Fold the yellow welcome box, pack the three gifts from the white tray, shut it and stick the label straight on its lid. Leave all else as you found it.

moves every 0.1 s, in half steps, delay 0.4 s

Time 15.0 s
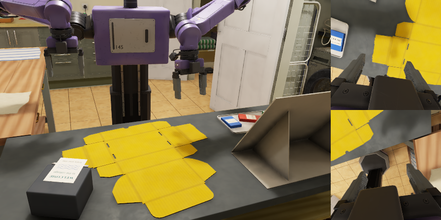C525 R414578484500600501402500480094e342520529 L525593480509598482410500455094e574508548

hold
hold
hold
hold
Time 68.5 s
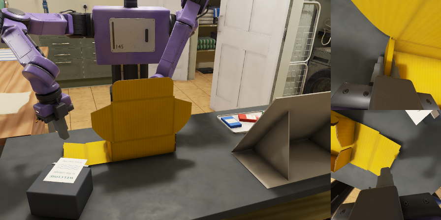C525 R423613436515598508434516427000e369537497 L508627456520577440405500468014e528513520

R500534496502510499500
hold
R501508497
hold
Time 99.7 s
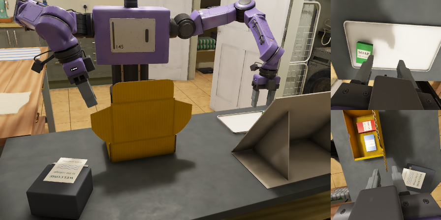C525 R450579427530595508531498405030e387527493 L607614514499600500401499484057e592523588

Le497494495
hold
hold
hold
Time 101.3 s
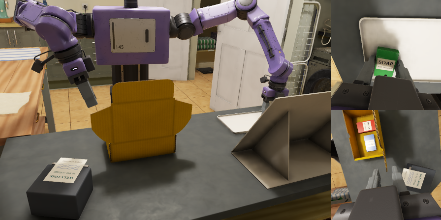C525 R451578427530595508531498405030e387527493 L618630519500600500401500488047e591521578

hold
L500496500500500500496
L500478500
L497454499500500500505
L485418492
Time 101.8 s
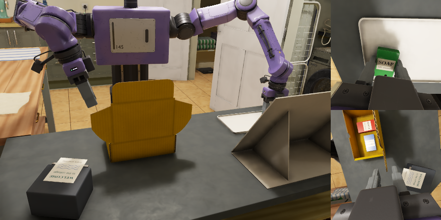C525 R450579427530595508531498405030e387527493 L618630519500600500401500487045e591521578

L462396484e456410490
L425406465500498500500e442400463
L387436449500496500500e439410444
L360468437500494500500e443434435
L350484431501492502500e445452432
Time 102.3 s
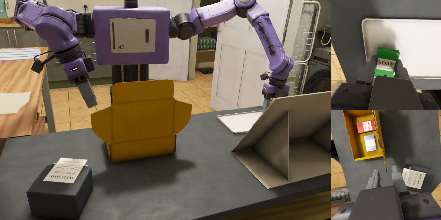C525 R451579427530595508531498405030e387527493 L618624519500600500401500487045e590517579

L347492430501492502500e443462426
L345492431501492502500e439468424
L342492430501492502500e434472422
L344492429498492501500e429478422
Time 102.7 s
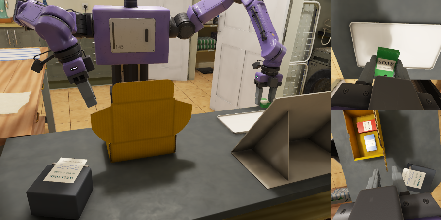C525 R450578427530595508531498405030e387527493 L603612512501600500401501486045e581503572

L344492429498492501500e426484424
L344494429498494501500
L344492429499494503500
L344492429499494503500
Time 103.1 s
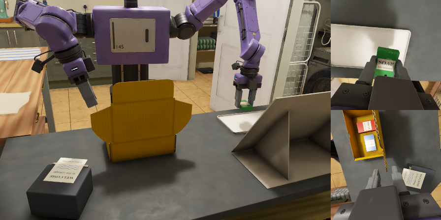C525 R451578427530595508531498405030e387527493 L579610500500600501402501481045e570496560

L344492429499492503500
L343492427498492501500
L345494426498492501500e411520439
L344498425498494501500
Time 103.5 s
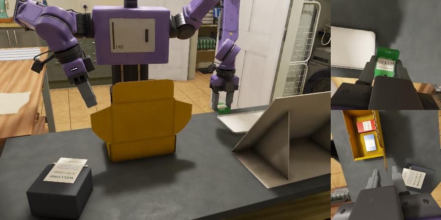C525 R450579427530595508531498405030e387527493 L554609489501600501403501477045e557494547

L346502424499494503500
L349506422
L362508428e425556449
L380508437e438556456
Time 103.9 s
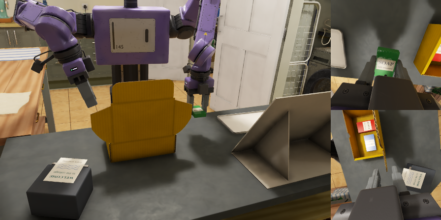C525 R450578427530595508531498405030e387527493 L526608476501600500404501472045e538496534

L410506450e454546470
L438502465e466534479
L466500479
hold
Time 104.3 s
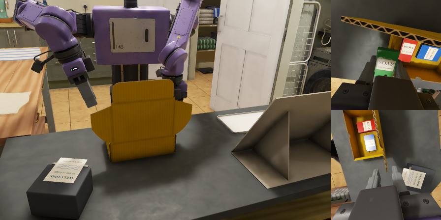C525 R450579427530595508531498405030e387527493 L502609464500600501404500470045e525505525

hold
hold
hold
hold
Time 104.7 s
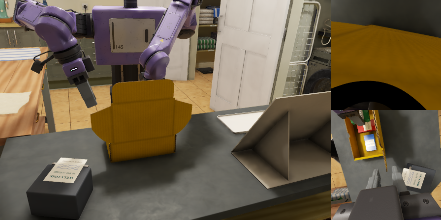C525 R450579427530595508531498405030e387527493 L492610458500600501405500470045e521509523

L500528500
L500556500
L500582500
L500586500
L500570500
L500546500500500500511
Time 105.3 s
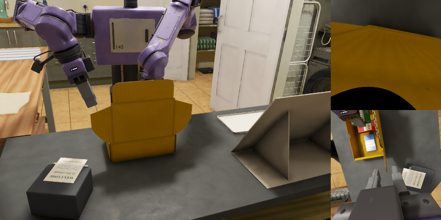C525 R450578427530595508531498405030e387527493 L492610458499600500405500470045e521509522

L501524502
hold
hold
L500496500
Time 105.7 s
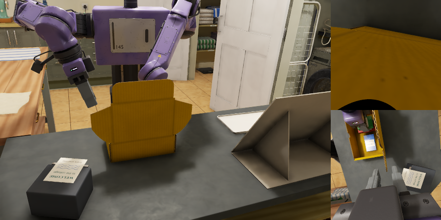C525 R450579427530595508531498405030e387527493 L492623458500600501405500470045e519517519

L500470500
L500440500
L503416501
L508406502
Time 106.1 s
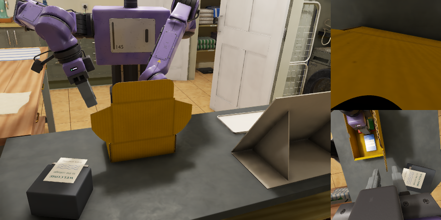C525 R450578427530595508531498405030e387527493 L492626458500600501405500470056e518519518

L518406504498508501500e529442530
L526408506496520502500e543442534
L538412507491546505500e565444538
L548418509486568508496e585450541
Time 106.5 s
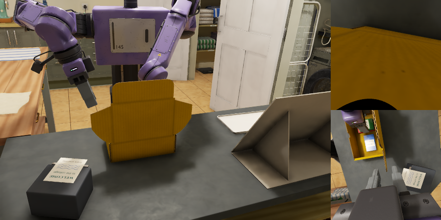C525 R450579427530595508531498405030e387527493 L492617458500600500405500470056e520512521

L556424511484584508500e604460546
L561428513482592509496
L563430512482594509500
L566432508482594509496
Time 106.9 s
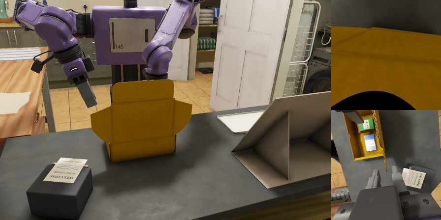C525 R450579427530595508531498405030e387527493 L496602459498600497401498484056e529503527

L568438496482594509500
L567446480482594509496
L561462456481594510500
L553478438482592509496
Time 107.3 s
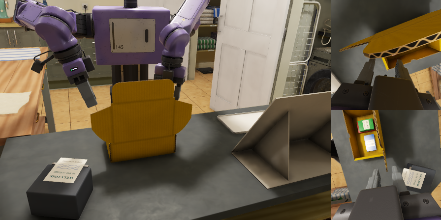C525 R450578427530595508531498405030e387527493 L505592460490599491405493529048e543499533

L539494436484580508500
R499500498 L526502447488564507496
L511502469491540505500
L504500486
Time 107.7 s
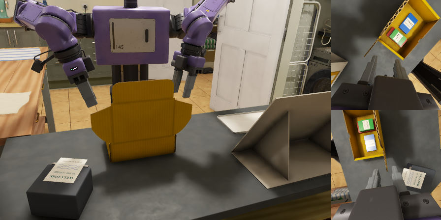C525 R450578428530595508531498405030e387527493 L515582458479597489433494574040e559504538

hold
hold
L500500500500500500500
L500502500500500500497
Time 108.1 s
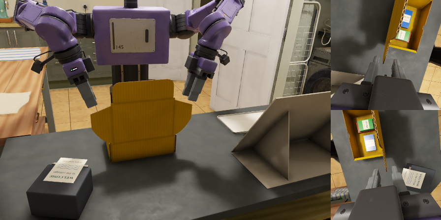C525 R450579427530595508531498405030e387527493 L521582449471595492467498594032e562514533

hold
R503510501 L498506501
R509526504501500502500 L494516501
R514544506504502503500 L491528500
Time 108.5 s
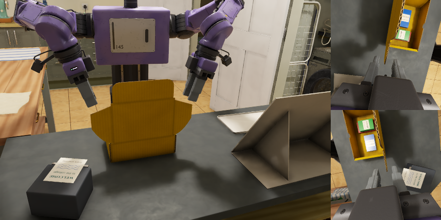C525 R450578427530595508531498405030e387527493 L521582449470595491470499595032e562515532

R518554504 L488536499e502518490
R515552503 L490538498
R514544504503500501500 L488534499
R509530504503500501500 L491526500500498500500
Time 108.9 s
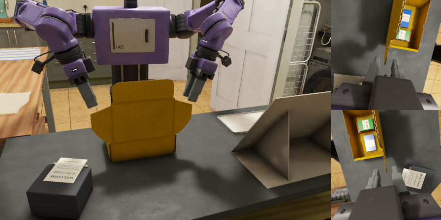C525 R451580427530595508531498405030e387527493 L520582449470595491470499595029e562515532

hold
R501506502501500502470 L498506501500498500471
R501500502500500500500
hold
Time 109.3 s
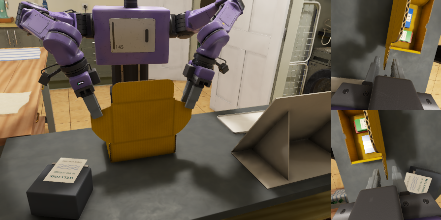C525 R454589428529595510531500405030e390531491 L518589449470595492470499595029e562518530

hold
Le506510499
R500500500 Le517530498
Le529552498
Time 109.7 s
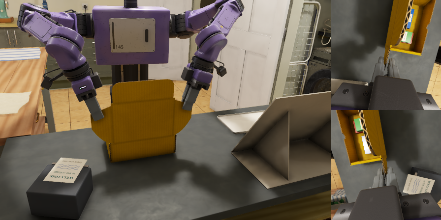C525 R454590428529595510531501405002e390531491 L518590449470595491469499595002e562518530

Le530562497
Le530572497
L500500500e523570497
Le519570497
